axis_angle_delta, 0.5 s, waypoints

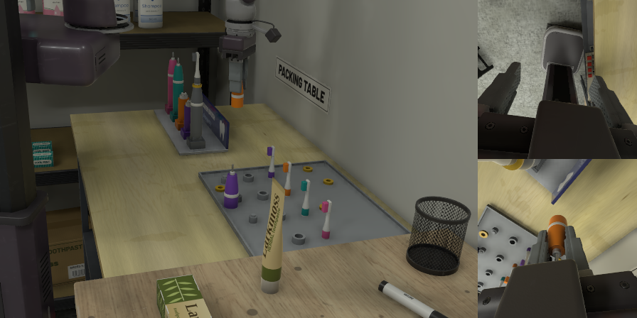R 280 -455 175, 0 -1 -100, 95 -31 0, 22. L 335 103 326, 0 0 -100, 0 -100 0, 94. Base. Camera -1050 -503 549, 92 3 -39, 5 -100 5

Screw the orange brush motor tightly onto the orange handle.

right position: 11.7 12.7 2.8; rotation: 0.02 0.00 1.00 27.7; gripper: 0.0
left position: 0.0 0.1 0.0; rotation: -0.86 -0.48 -0.15 0.1
base: 0.0 0.0 0.0
